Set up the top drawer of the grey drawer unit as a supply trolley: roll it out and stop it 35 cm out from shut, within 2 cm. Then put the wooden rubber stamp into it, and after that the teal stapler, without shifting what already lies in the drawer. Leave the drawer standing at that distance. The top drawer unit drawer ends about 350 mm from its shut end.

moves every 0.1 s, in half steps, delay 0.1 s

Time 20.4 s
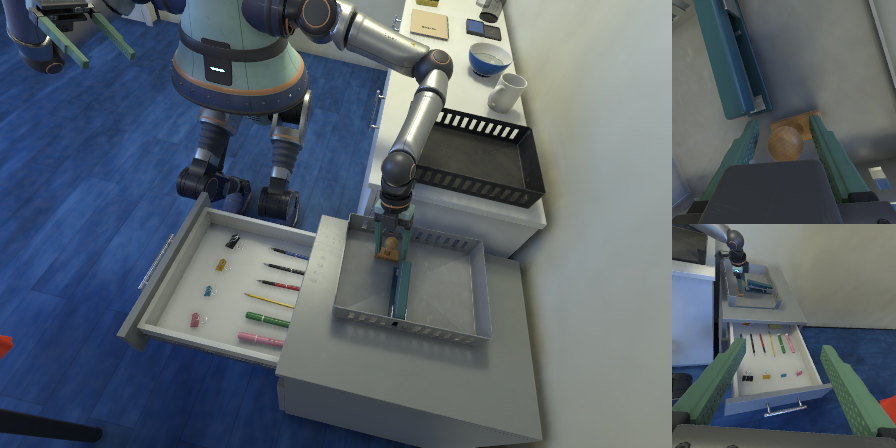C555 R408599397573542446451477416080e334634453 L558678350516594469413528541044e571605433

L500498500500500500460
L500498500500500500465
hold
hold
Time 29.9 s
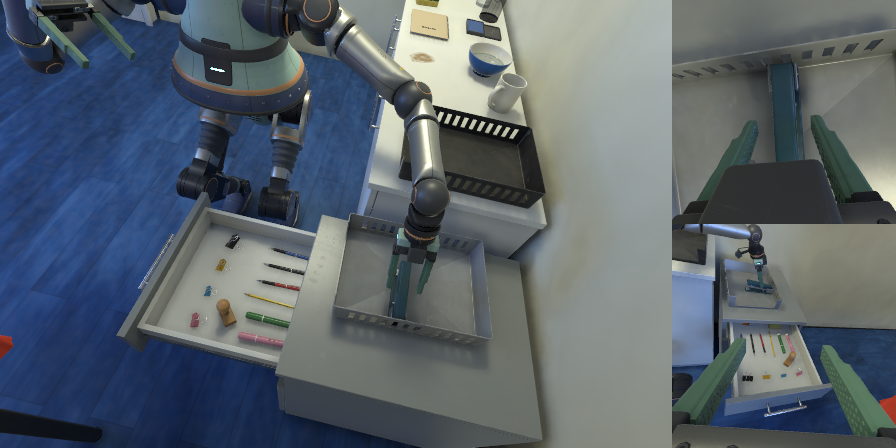C555 R408599397573542446451477416080e334634453 L562676324502594465402510520056e558618415

L501526489
hold
L499504498
hold
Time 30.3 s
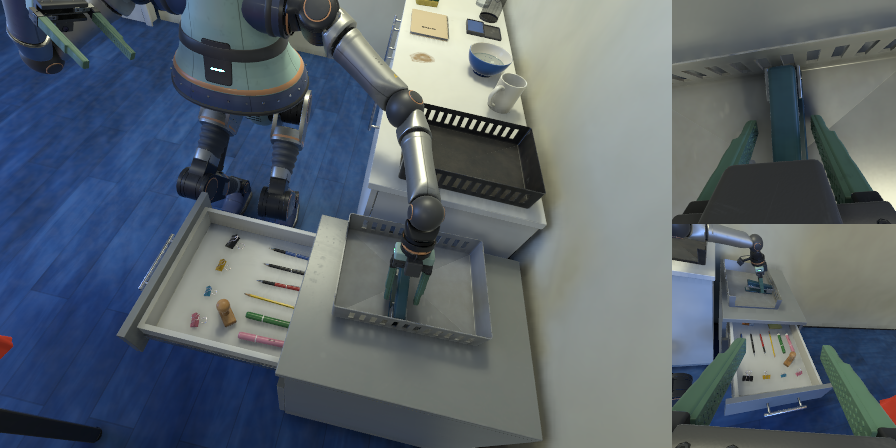C555 R408599397573542446451477416080e334634453 L563681322503594465402510520056e556620414

L500500500500500500460
L500500500500500500460
L500498500500500500460
L500498500500500500460
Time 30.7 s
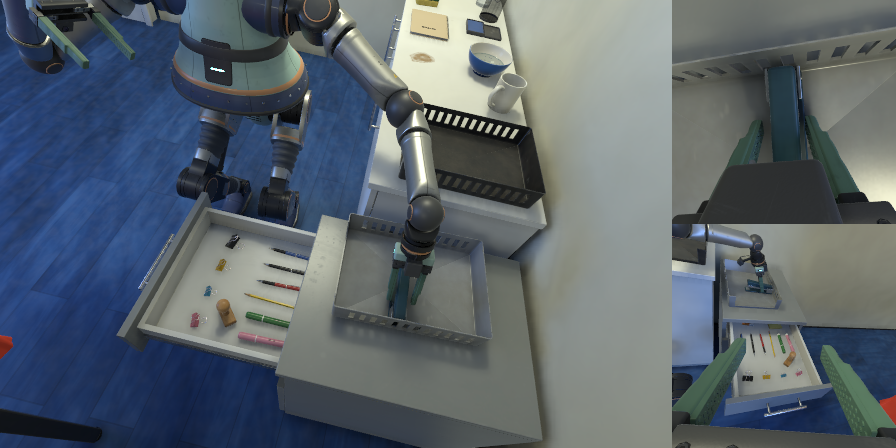C555 R408599397573542446451477416080e334634453 L562681322503594465402510520035e556620414

L500500500500500500465
L500500500
hold
L500492500
L500482500
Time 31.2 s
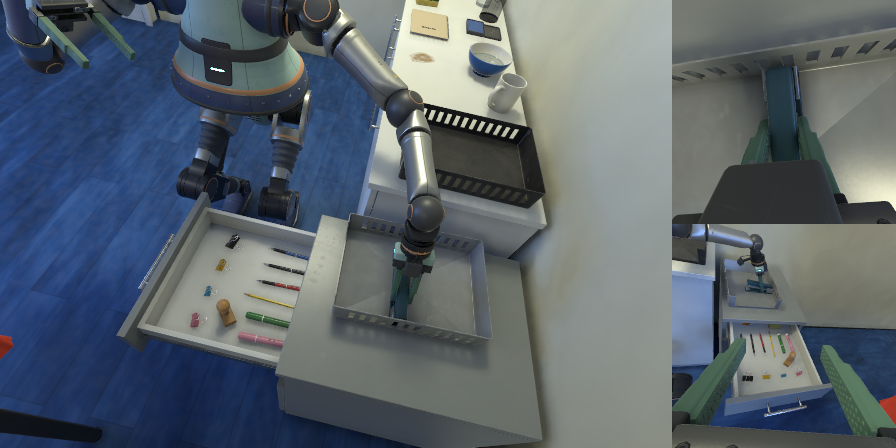C555 R408599397573542446451477416080e334634453 L562681322503594465402510520026e556620414

L496464499
L490452501
L482448503e512478505
L474454505e512478505
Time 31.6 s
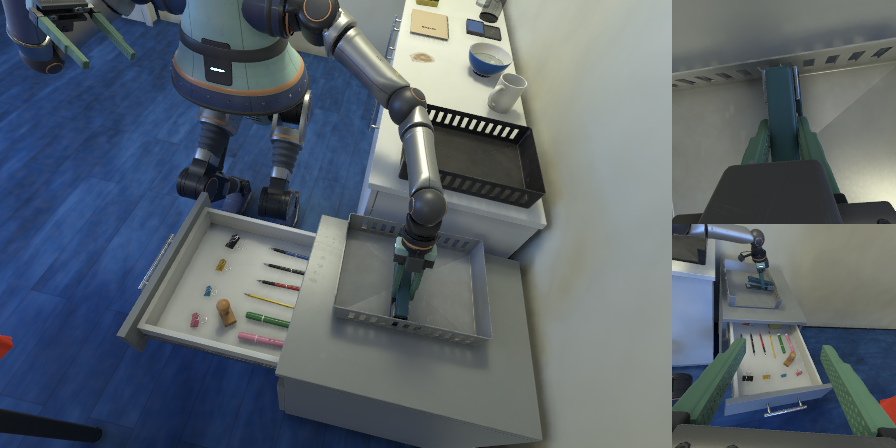C555 R408599397573542446451477416080e334634453 L561673322503594465402510519026e558616414

L474468505e507488502
L482482503
L492492502
hold
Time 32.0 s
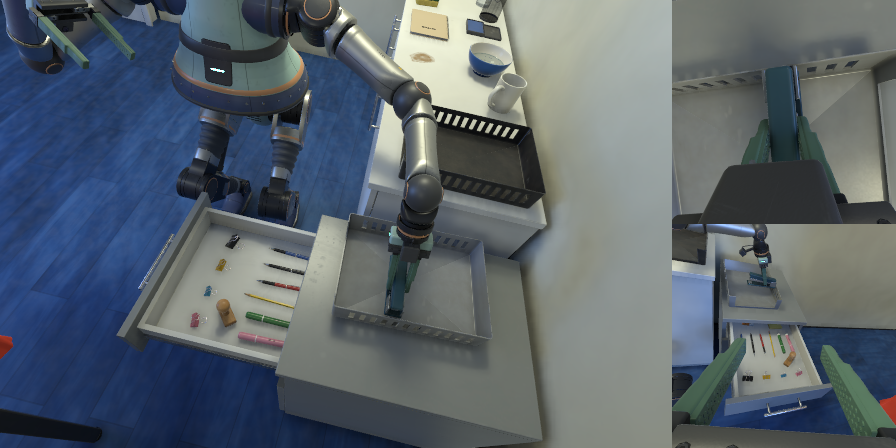C555 R408599397573542446451477416080e334634452 L556667323503594465402510520026e559615415

hold
hold
hold
L487496505
L472490511
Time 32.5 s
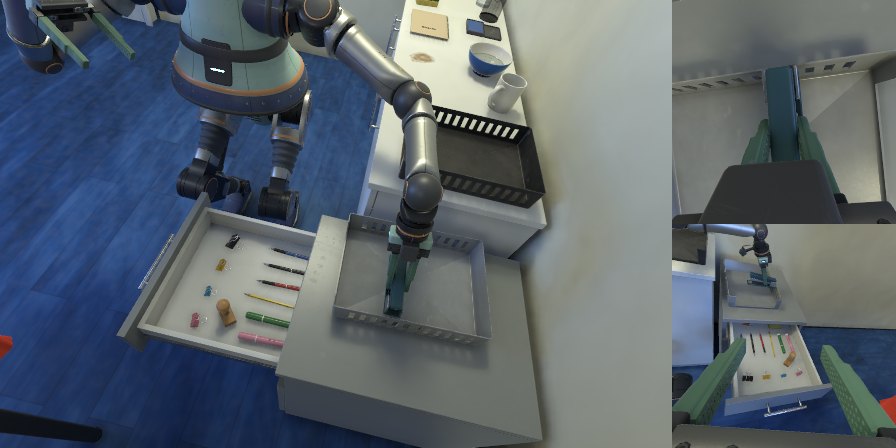C555 R408599397573542446451477416080e334634452 L556667323503594465402510519026e559615415

L455484518
L442482523
L427484529
L412486533
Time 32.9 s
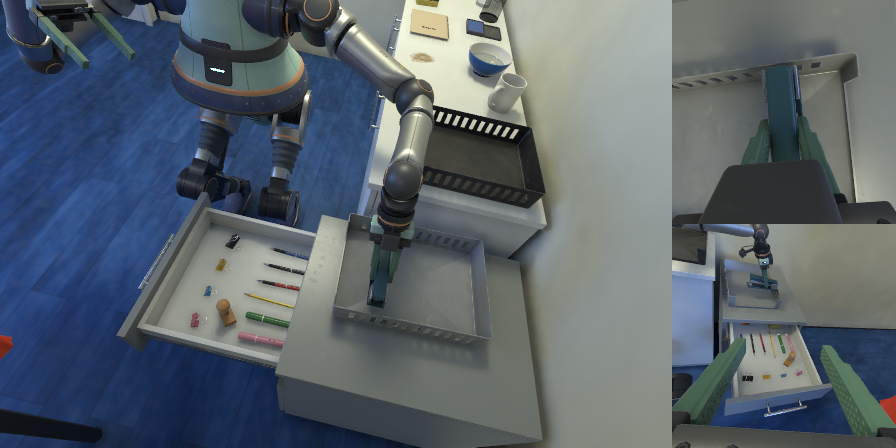C555 R408599397573542446451477416080e334634452 L545664327503593464402510519026e560614417

L404490537
L402494538500502500500
L404500537
L406508537
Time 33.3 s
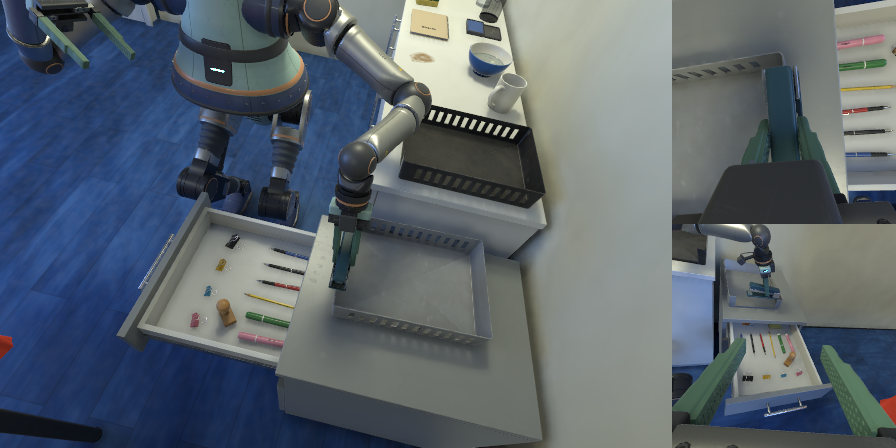C555 R408599397573542446451477416080e334634452 L522663336503593464403511520026e559617416

L404516537
L404522537
L406528537
L410534536e459528476
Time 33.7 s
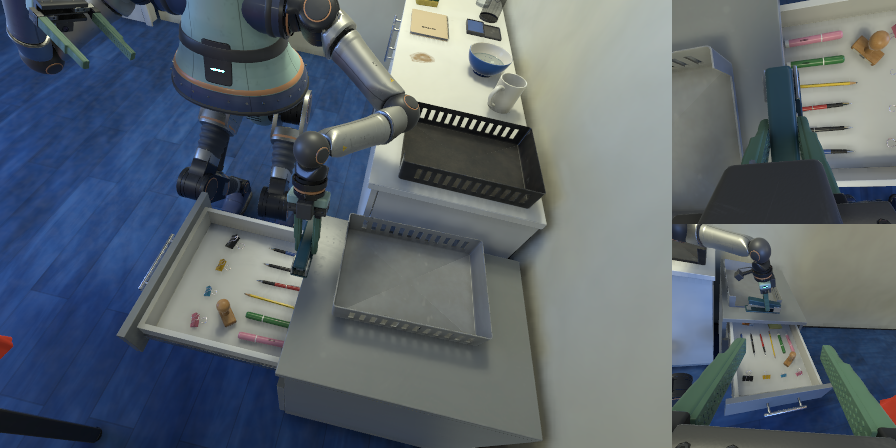C555 R408599397573542446451477416080e334634452 L503667343503593464403511520026e554621412

L413540533
L413544533
L416552534
L421556531
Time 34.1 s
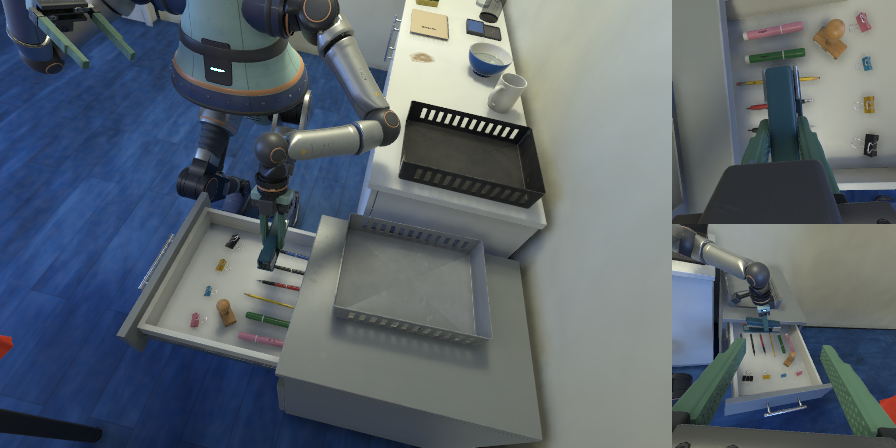C555 R408599397573542446451477416080e334634453 L482678351503593464403511520026e541631407

L433564528
L446572522
L465580515501502502500
L481580507
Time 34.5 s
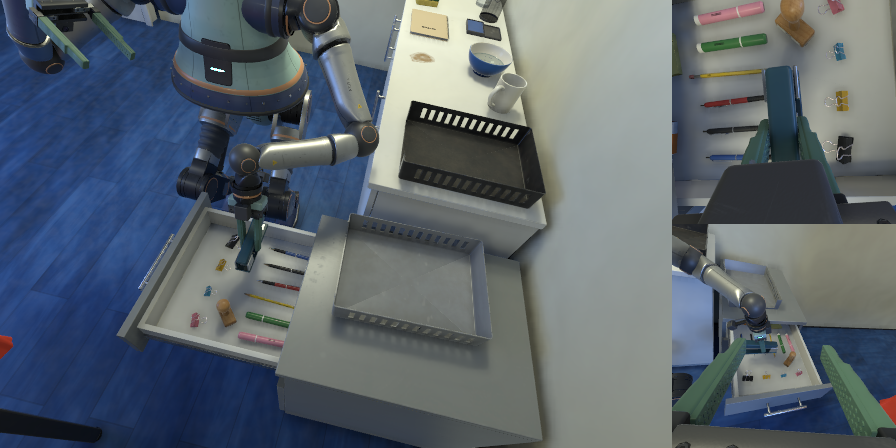C555 R408599397573542446451477416080e334634453 L470694355503594465403510520026e532640408

L493572504
L499560502e492514508
L500542500
L502524499
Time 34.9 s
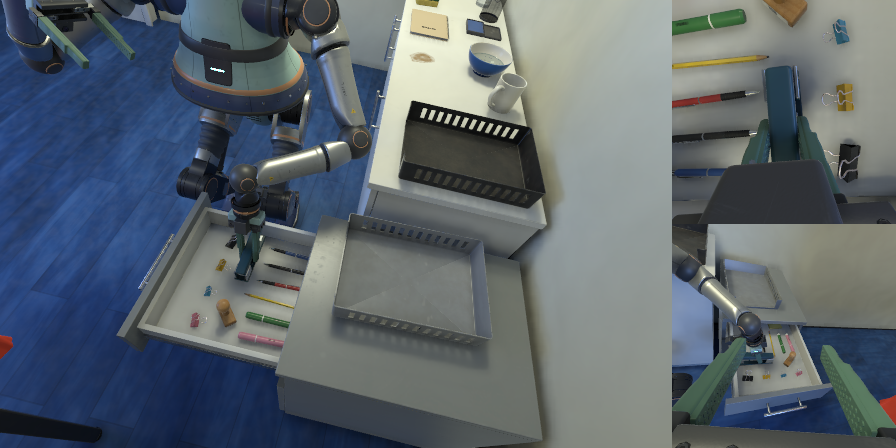C555 R408599397573542446451477416080e334634453 L469707356502594465403510521026e530643410

L500508500
hold
hold
L500498500
L500500500499500498518
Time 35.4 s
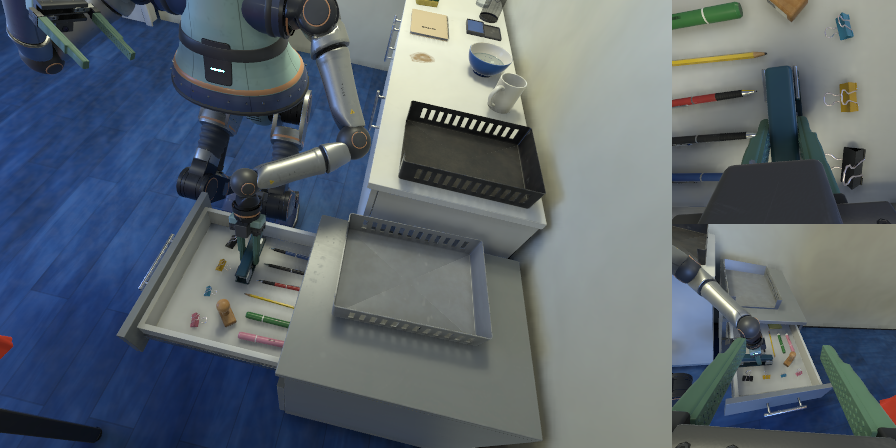C555 R408599397573542446451477416080e334634453 L469709356502594465403510521026e529644410

hold
hold
hold
L501498502
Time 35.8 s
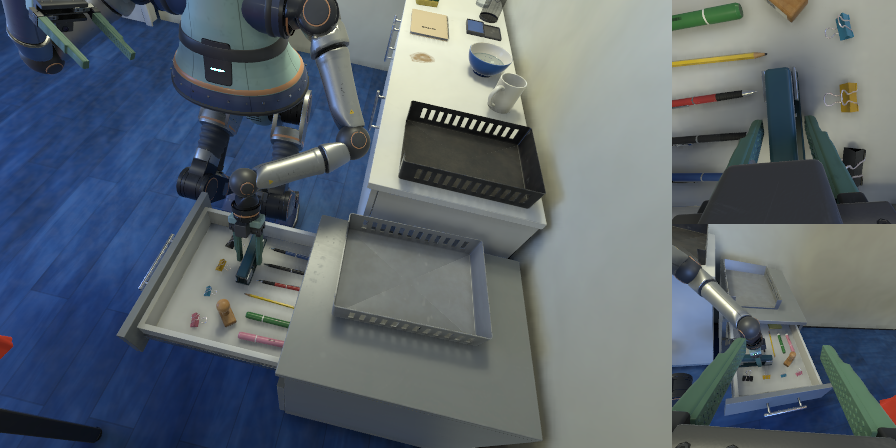C555 R408599397573542446451477416080e334634453 L469709355503593465403511521044e529644410

L501490504
L500478508
L500456515
L500434523501500502536
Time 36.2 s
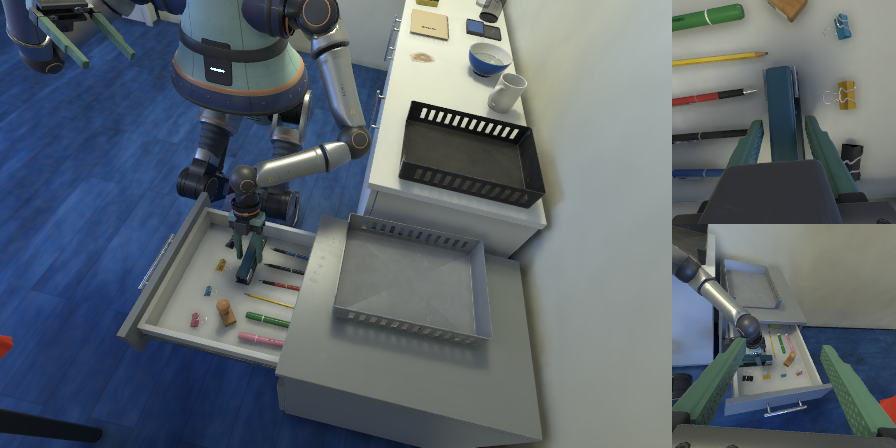C555 R408599397573542446451477416080e334634453 L469706357503593465403511521044e531643410

L502416524
L504404524502500501500
L508398516503500503500e520464482
L509400510503502505500
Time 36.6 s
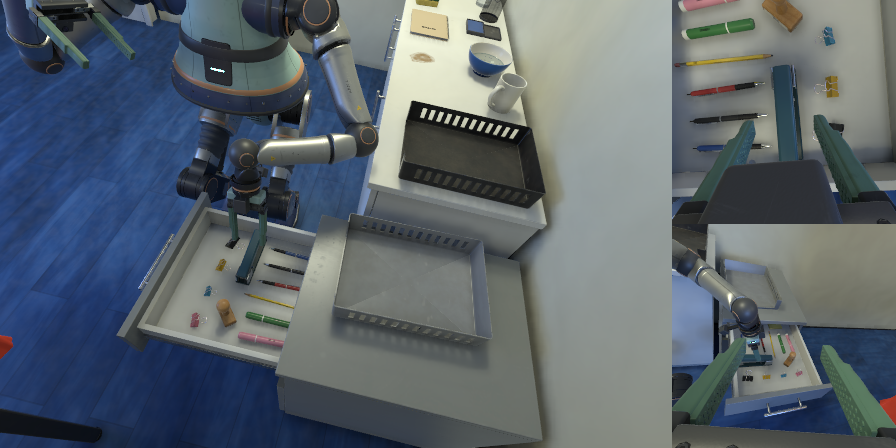C555 R408599397573542446451477416080e334634453 L469686362501594465403509521071e535637407

L510408508503502505500
L508424506503502503500
L505446505502502501500
L505468503502500501500
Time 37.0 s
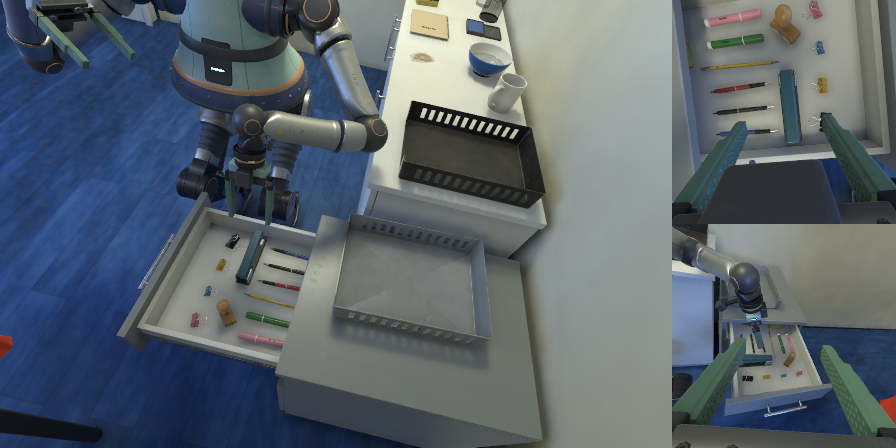C555 R408599397573542446451477416080e334634453 L471669364497594467403505523080e537632405

L502486499
hold
L500500500
hold
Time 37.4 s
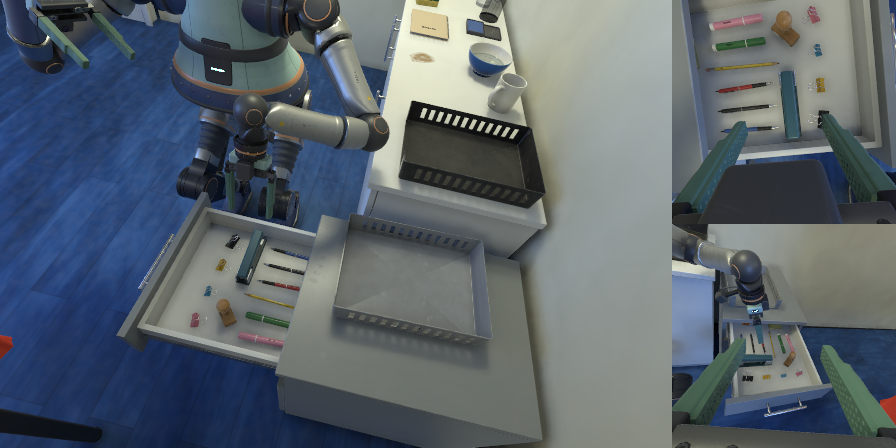C555 R408599397573542446451477416080e334634453 L472665364497595468403504523080e537631404

hold
hold
hold
hold
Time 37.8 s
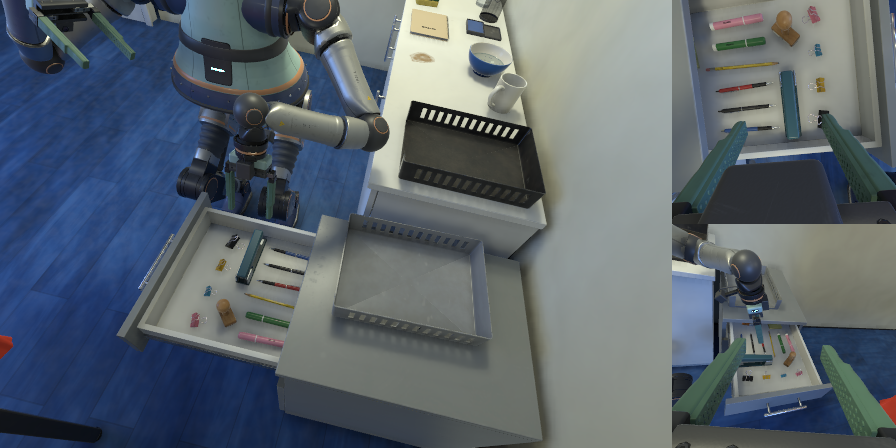C555 R408599397573542446451477416080e334634453 L472665364497595468403504523080e537631404

hold
hold
hold
hold
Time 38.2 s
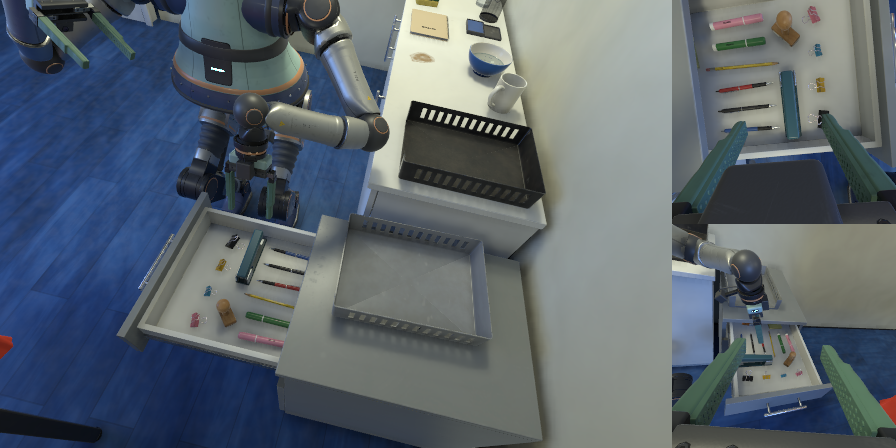C555 R408599397573542446451477416080e334634453 L472665364497595468403504523080e537631404

done
